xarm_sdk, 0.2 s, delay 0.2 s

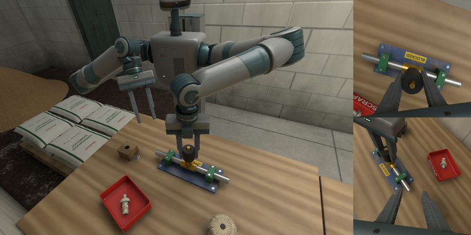R 590 102 182, 38 36 -85, 68 -73 0, 45. L 630 285 96, 0 0 -100, -35 94 0, 42. Base. Camera 1001 439 584, -70 -36 -62, -40 91 -7
right.set_servo_cartesian([590.2, 102.1, 181.9, 180.0, -31.5, 43.1])
right.set_gripper_position(302)
left.set_servo_cartesian([630.2, 284.7, 96.1, -179.9, -0.3, -159.4])
left.set_gripper_position(276)
base.move(0.0, 0.0, 0.0)

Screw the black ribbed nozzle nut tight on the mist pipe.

right.set_servo_cartesian([590.8, 102.5, 181.7, 180.0, -31.4, 43.1])
left.set_servo_cartesian([631.5, 285.5, 96.3, -180.2, 0.0, -189.7])
left.set_gripper_position(210)
base.move(0.1, 0.0, 0.0)
